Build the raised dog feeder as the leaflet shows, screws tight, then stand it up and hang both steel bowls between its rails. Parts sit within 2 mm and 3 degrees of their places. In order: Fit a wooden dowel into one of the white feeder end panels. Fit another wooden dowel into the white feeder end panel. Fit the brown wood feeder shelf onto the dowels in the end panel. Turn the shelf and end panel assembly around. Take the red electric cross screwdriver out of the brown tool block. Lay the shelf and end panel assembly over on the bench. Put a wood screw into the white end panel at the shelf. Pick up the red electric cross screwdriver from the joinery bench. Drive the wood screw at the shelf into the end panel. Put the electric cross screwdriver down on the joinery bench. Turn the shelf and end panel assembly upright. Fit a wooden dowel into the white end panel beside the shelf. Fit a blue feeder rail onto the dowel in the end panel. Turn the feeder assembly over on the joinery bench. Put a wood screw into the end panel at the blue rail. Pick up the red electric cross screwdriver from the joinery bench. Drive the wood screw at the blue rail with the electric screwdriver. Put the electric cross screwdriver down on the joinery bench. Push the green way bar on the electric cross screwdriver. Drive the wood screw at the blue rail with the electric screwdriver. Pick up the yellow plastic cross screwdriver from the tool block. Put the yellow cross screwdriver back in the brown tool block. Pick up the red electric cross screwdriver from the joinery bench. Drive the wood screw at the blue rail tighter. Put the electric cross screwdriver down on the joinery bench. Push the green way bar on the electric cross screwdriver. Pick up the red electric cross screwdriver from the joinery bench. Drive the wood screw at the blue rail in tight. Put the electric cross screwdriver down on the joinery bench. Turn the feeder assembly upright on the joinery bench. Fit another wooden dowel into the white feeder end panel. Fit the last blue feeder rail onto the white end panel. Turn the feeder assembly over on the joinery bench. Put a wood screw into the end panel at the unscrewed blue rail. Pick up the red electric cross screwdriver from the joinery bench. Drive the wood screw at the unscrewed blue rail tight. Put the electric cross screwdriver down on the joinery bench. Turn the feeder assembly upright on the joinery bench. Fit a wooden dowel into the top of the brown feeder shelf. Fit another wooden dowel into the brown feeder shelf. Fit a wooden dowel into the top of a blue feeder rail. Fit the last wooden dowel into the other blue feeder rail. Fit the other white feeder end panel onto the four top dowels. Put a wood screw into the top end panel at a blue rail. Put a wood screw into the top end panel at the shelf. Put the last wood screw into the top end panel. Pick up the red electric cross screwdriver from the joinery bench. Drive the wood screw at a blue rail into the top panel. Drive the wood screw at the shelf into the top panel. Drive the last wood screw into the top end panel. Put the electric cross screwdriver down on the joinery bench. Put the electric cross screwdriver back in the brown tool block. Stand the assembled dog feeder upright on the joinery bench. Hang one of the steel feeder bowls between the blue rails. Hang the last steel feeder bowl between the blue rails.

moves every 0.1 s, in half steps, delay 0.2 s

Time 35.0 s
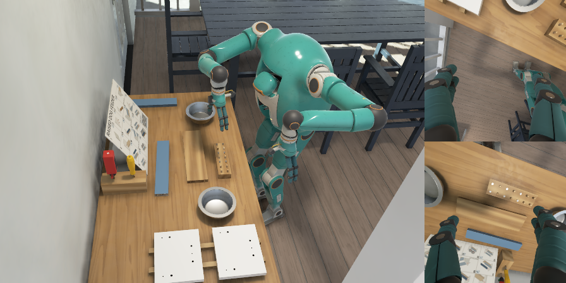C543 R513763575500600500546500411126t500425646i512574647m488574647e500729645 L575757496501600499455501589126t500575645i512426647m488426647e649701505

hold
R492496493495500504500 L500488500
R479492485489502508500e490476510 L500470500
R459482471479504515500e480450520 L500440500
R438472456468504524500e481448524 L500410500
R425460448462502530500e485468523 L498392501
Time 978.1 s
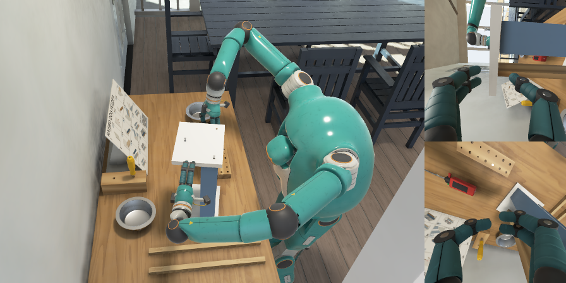C543 R503755541488599491556499417011t500485629i512514631m488514630e537677614 L487729460510501600500600499049t500533645i512467647m488468647e550701393

R539614523507498492500e476540491
R537612523505500494500
R535606521504500492500
R530590518504500492500
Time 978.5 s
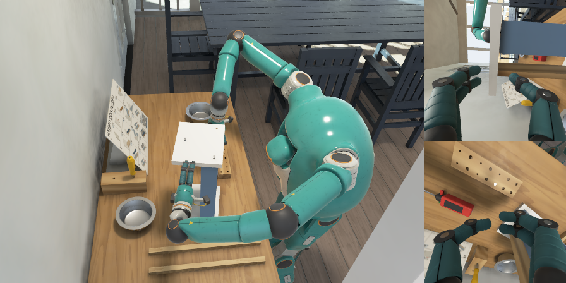C543 R512783546495600497559501419011t500485629i512514631m488514630e530688612 L487729460510501600500600499049t500533645i512467647m488468647e550701394

R523572515504500495500
R514546509
R509528506502500499500
R504512502
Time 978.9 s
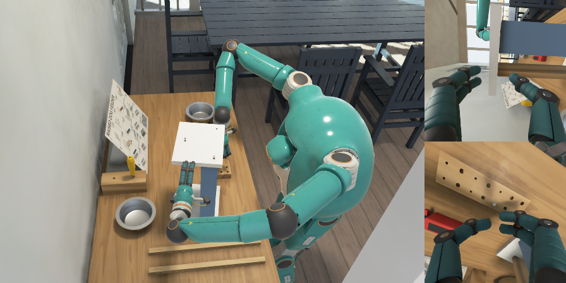C543 R517798550500600500559500419011t500485629i512514631m488514630e527696611 L487729460510501600500600499049t500533645i512467647m488468647e550701394

R501504502
hold
R500500500
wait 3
R500508500e496498495
R500516500
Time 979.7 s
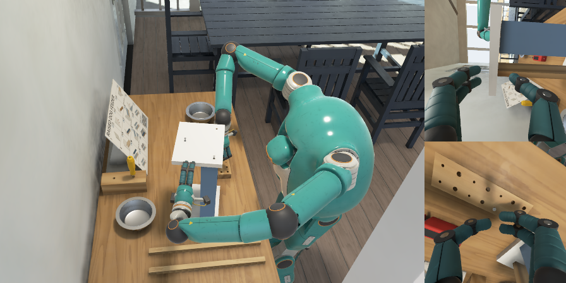C543 R518800550500600500559500419011t500485629i512514631m488514630e526699610 L487729460510501600500600499049t500533645i512467647m488468647e550701394

R497526500499500498500
R497536500
R498538501
R500532500
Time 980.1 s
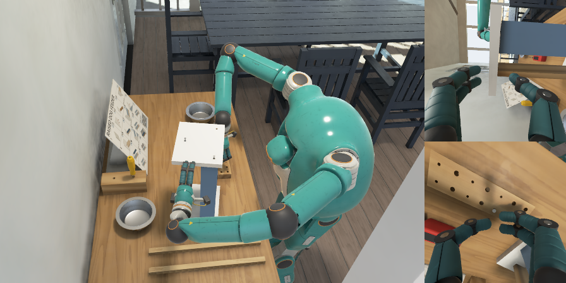C543 R517805550501600500559499419011t500485629i512514631m488514630e525702609 L487729460510501600500600499049t500533645i512467647m488468647e550701394

R500522500
R500516500
R500510500
hold
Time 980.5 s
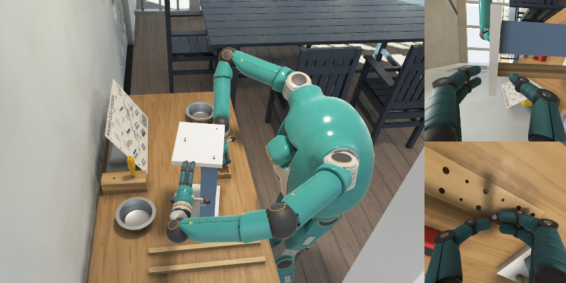C543 R517811550501600500559499419011t500485629i512514631m488514630e524706608 L487729460510501600500600499049t500533645i512467647m488468647e550701394

R500502500
hold
hold
hold
hold
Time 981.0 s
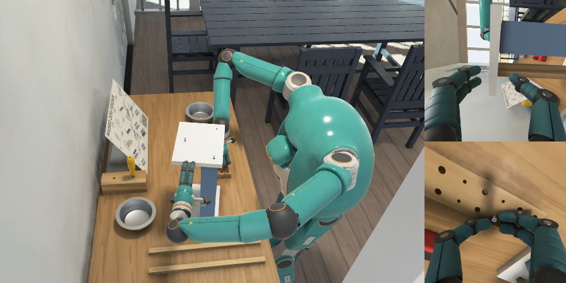C543 R517812550501600500559499419011t500485629i512514631m488514630e524706608 L487729460510501600500600499049t500533645i512467647m488468647e550701394

R498500501
R497502500
R497504500
R500506500
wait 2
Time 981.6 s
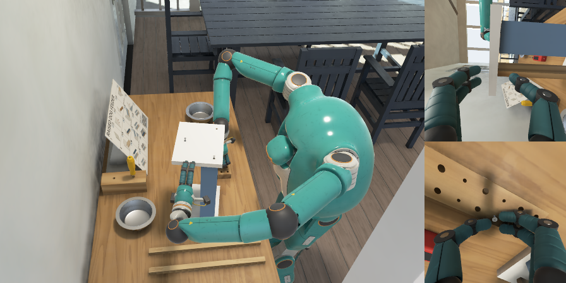C543 R517813550501600500559499419011t500485629i512514631m488514630e524706608 L487729460510501600500600499049t500533645i512467647m488468647e550701394

Rm500501500
Rt500499500
hold
Rt500499501m500501501
Rt500504501i500496501m500497501
Rm500496501
Rt500505500i500495500m500495500
Rt500504500i500495500m500495500
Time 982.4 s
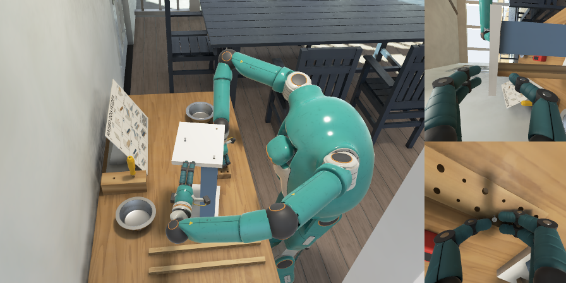C543 R517813550501600500559499419009t500487629i512512631m488513631e524707608 L487729460510501600500600499049t500533645i512467647m488468647e550701394

Rt500504500i500495500m500495500
Rt500498500i500501500m500495500
Rt500500499i500499499m500500499
Rt500502498i500497498m500500499
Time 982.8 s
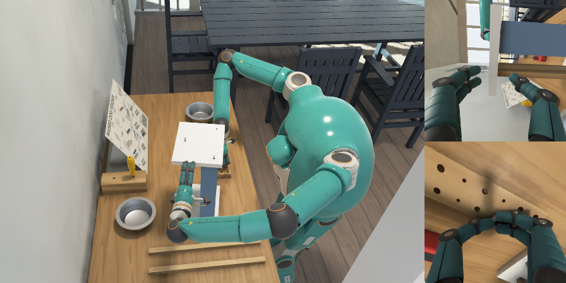C543 R517813550501600500559499419000t500490630i512508631m488506631e524707608 L487729460510501600500600499049t500533645i512467647m488468647e550701394

Ri500497499
hold
hold
Rm500499499
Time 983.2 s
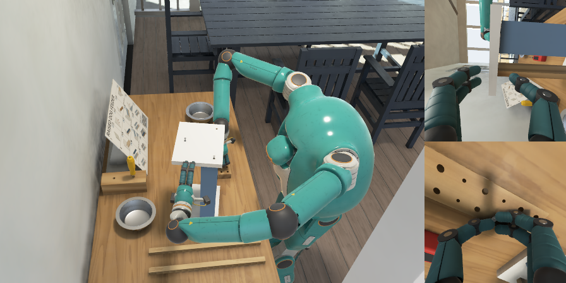C543 R517813550501600500559499419000t500491629i512508630m488506630e524707608 L487729460510501600500600499049t500533645i512467647m488468647e550701394

hold
R500500500
R500498500
R500494500m500500501
R500492500t500501500m500501501
R500488500
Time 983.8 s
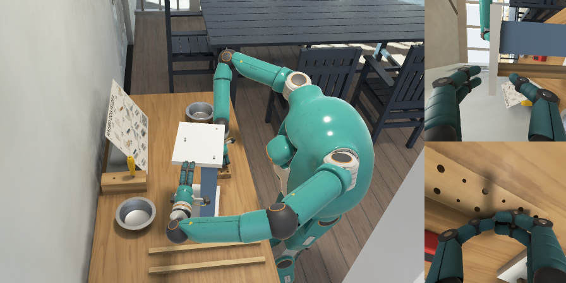C543 R517813550501600500559499419000t500491629i512508630m488505629e524707608 L487729460510501600500600499049t500533645i512467647m488468647e550701394

R500488500
R498490501e502488499
R500494500
hold
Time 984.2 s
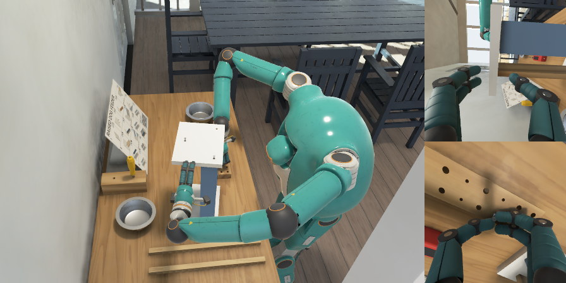C543 R517810550501600500559499419000t500490629i512508631m488506630e524705608 L487729460510501600500600499049t500533645i512467647m488468647e550701394

hold
R500500500
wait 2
R500504500
R500510500
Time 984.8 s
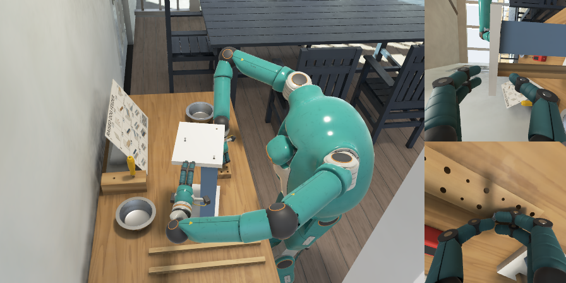C543 R517810550501600500559499419000t500490629i512508630m488506630e524704608 L487729460510501600500600499049t500533645i512467647m488468647e550701394

R500512500
R500512500
hold
hold
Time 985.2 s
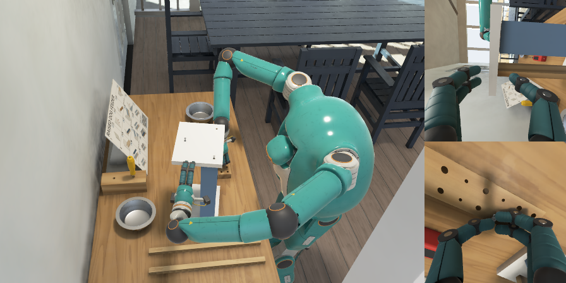C543 R517811550501600500559499419000t500490629i512508630m488506630e524705608 L487729460510501600500600499049t500533645i512467647m488468647e550701394

hold
Rt500501500i500499500
Rt500499500i500499500
Rt500498500i500502500m500502500
Rt500497500i500503500m500503500
